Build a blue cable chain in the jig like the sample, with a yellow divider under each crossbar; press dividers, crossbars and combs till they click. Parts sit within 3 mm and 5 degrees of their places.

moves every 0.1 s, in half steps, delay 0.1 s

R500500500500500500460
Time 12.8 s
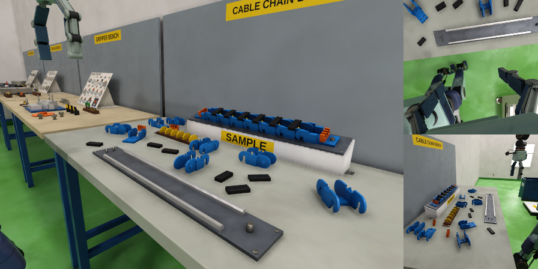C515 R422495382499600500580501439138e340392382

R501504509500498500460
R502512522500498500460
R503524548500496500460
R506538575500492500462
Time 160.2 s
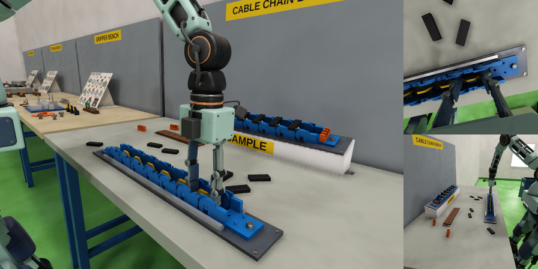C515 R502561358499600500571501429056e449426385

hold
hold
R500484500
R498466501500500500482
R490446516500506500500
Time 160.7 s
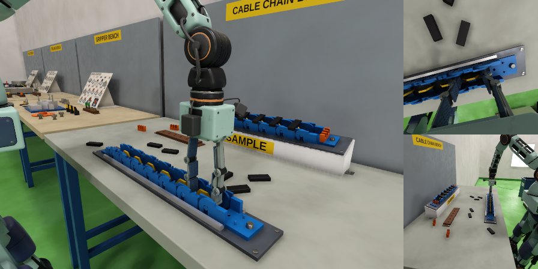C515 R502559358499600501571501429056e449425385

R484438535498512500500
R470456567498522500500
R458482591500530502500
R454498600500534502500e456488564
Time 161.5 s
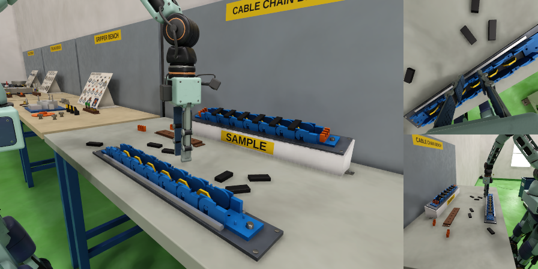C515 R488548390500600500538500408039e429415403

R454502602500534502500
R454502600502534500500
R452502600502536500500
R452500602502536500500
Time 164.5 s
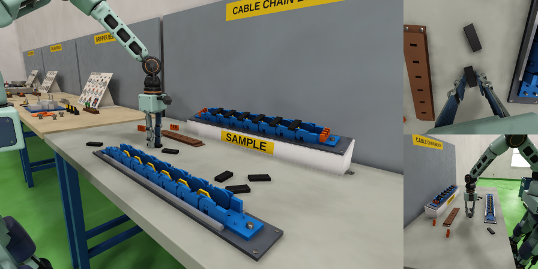C515 R457565461500600500455500411031e396434442

hold
hold
hold
hold
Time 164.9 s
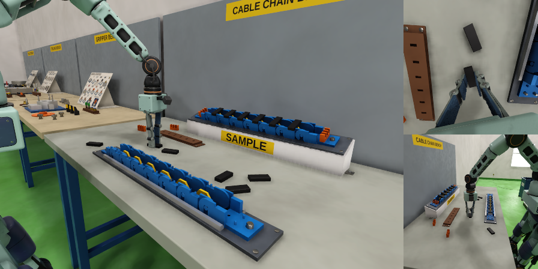C515 R457565461500600500455500411022e396434442

hold
hold
hold
R500480500
R499458498500498500500
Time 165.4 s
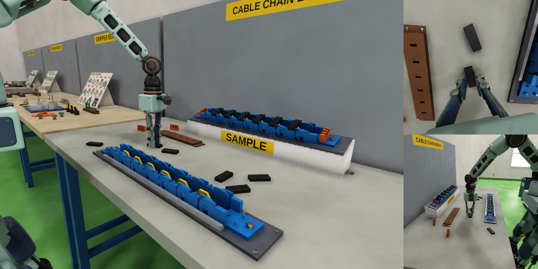C515 R457565461500600500455500411022e396434442

R494434480500484500500
R488422462500468500500
R480442438500450502500
R473474420498434501500
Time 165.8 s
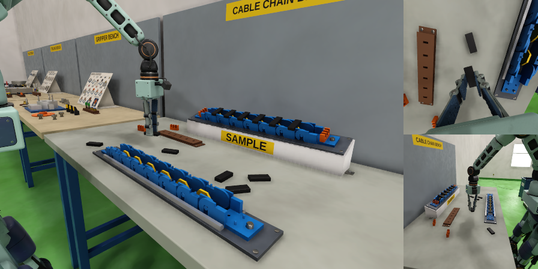C515 R455551455500600501471501404022e393424434

R473492414498428501500e511450443
R473494414500428500500e513454444
R471496411500426500500e516456438
R473498414498428500500
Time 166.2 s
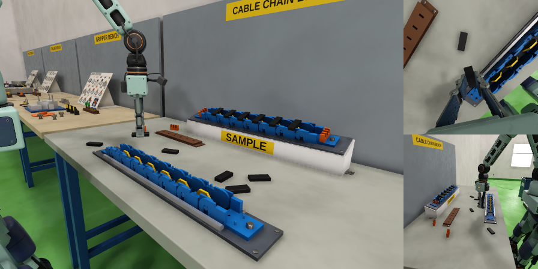C515 R449548436500600501525501403022e395411421

R475502420498432501500
R477506431498442501500
R486512456498462500500
R493518478500480500500
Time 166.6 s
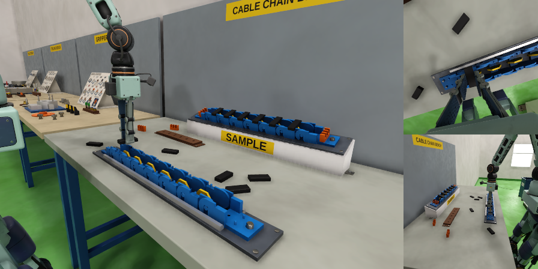C515 R443549420499600501566501425022e399404408

R496512493500492502500
R499504498
hold
hold
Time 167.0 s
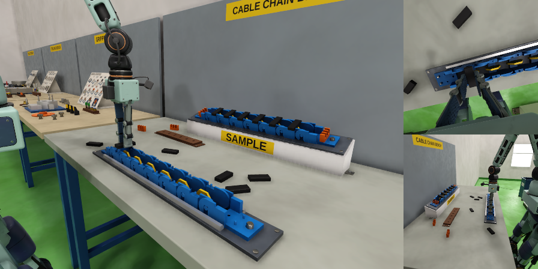C515 R442551418498600500570501429022e402404407

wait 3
R501502496
R503506495499500498500
R501512496
R500514498
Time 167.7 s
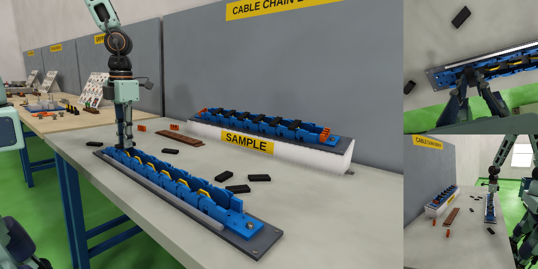C515 R443552418499600500570500429022e402405408

R503510497
R503506497
R502510499
R500512502
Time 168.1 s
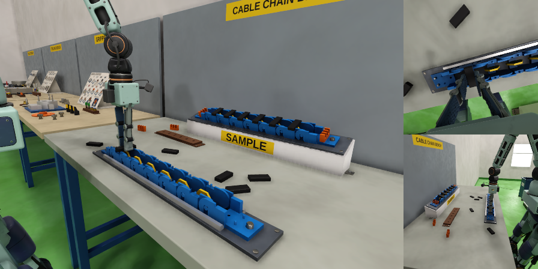C515 R443554417499600500570500429022e404406408

R500516502
R500522500
hold
R500518502
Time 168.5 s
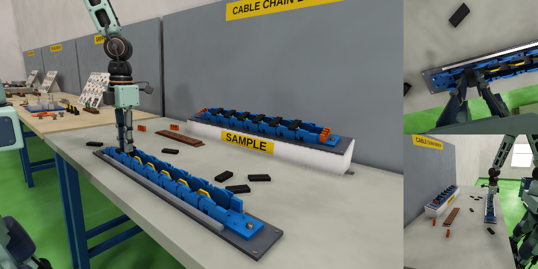C515 R443555417499600500570500429022e405406409

R500506502
R500494500
R500492500
hold
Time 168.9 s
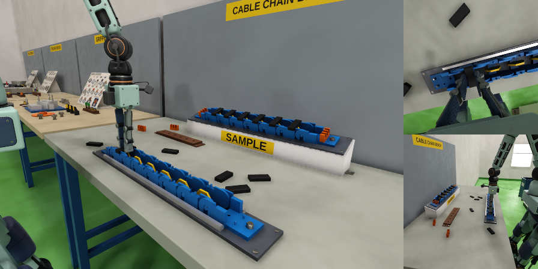C515 R443555417499600499570500429022e404406409

hold
hold
hold
R500502500
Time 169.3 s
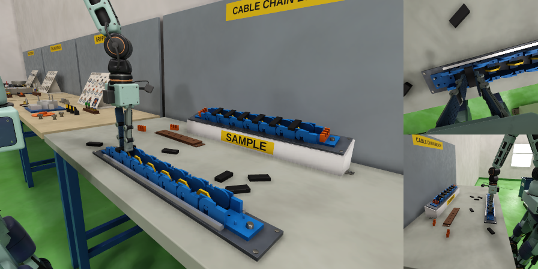C515 R443554417499600500570500429022e404406408

R500506500500500500512
hold
R500502500
hold
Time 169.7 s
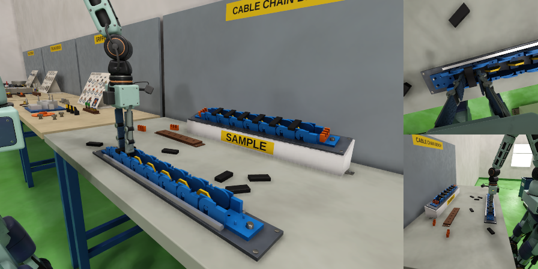C515 R443555417499600500570500429034e405406409

hold
hold
R500486500
R495470503500502500505
R474464523500514500500
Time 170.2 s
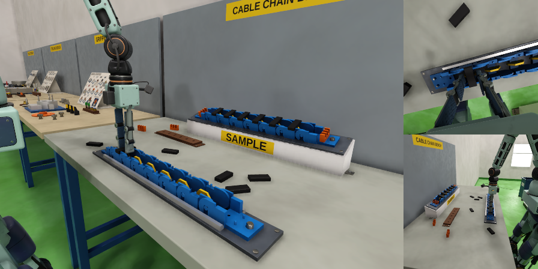C515 R443554417499600500570500429034e404406408

R453470544500528500500
R439486560500538500500
R431498566500544500500e436506528
R426504569500546502500
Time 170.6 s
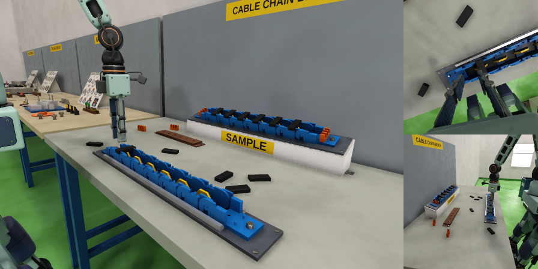C515 R434548426500600500556500417039e392403407

R424504571500546502500
R427504567500544500500
R426504571502544500500
R426504571502546500500
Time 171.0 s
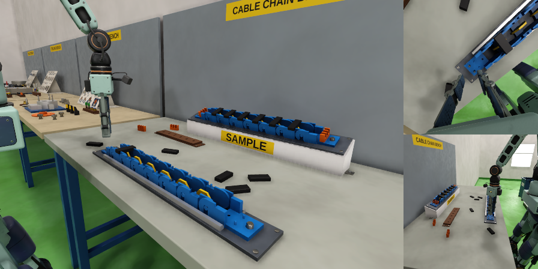C515 R419549441500600499525499403039e378405414

R429504568501546502500
R432508564502542500500e438526518
R442512554502536500500e445528518
R461516536501524502500
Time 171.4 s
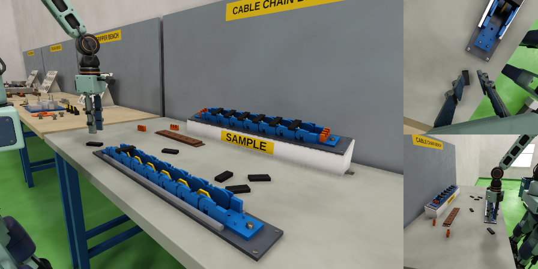C515 R403550456501600499492499400039e363410418

R481520520501512502500
R494514507
hold
hold
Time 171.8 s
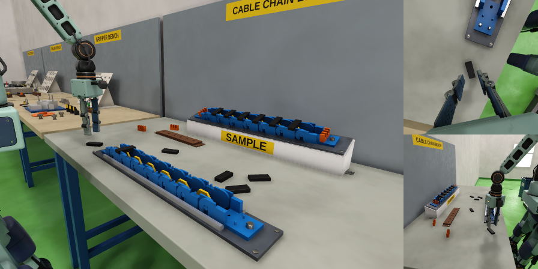C515 R398553461500600500480500402039e359415422

hold
hold
hold
hold
R502512499
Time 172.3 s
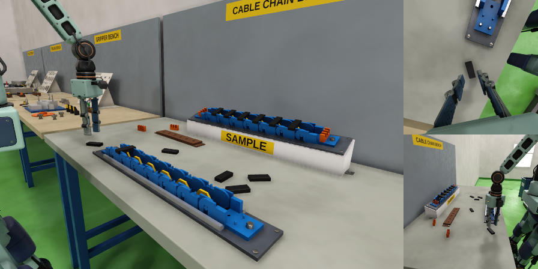C515 R398553461500600500480500402039e359414422

R502524499500502500500
R504540499
R506550499500500500492
R504544499
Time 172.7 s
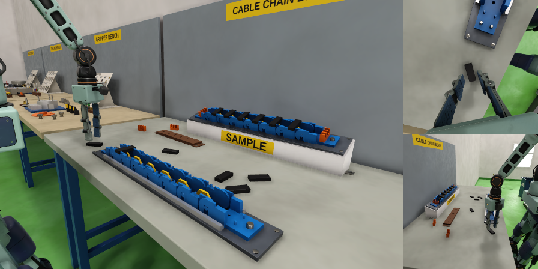C515 R399560461500600500479500402039e360417425

R502528500
R498514500
R500504500
hold
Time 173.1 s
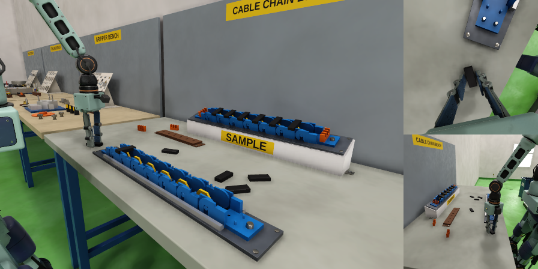C515 R399565461500600500479500402031e363421430

R500500500500502500469
hold
hold
hold
hold
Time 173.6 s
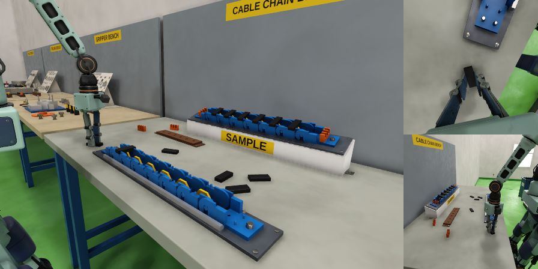C515 R399565461500600500479500402022e363421430

hold
hold
hold
R500482500
R502460499500498500500
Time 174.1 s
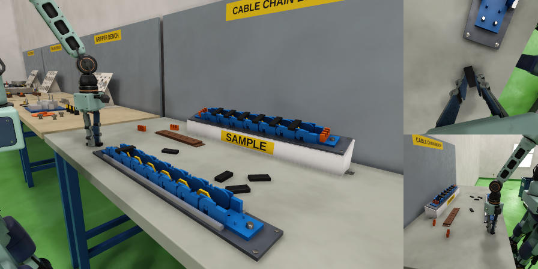C515 R399565461500600500479500402022e362420429

R513432487500492500500
R529418472500486500500
R551440448498474500500e528454449
R572472430498464500500e548468468
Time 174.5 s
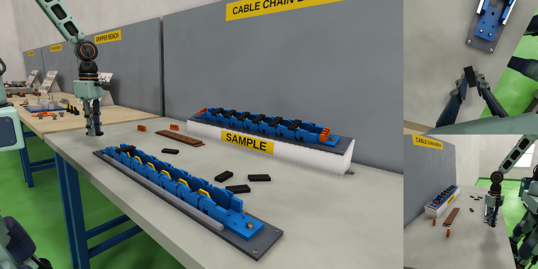C515 R402552458500600501484501401022e363412420

R584490421498460500500
R587498418498460500500
R585500417498458500500
R585500419498458500500
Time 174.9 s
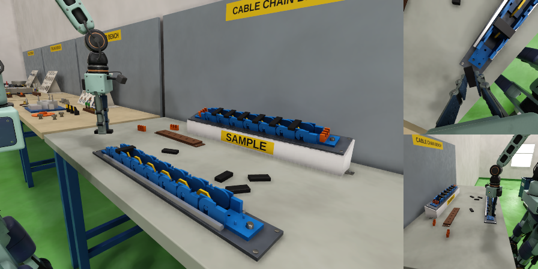C515 R421548439499600500517500401022e381405412

R583500419498458500500
R585500419500458498500
R585498417500458498500
R583500419498458500500e560502481
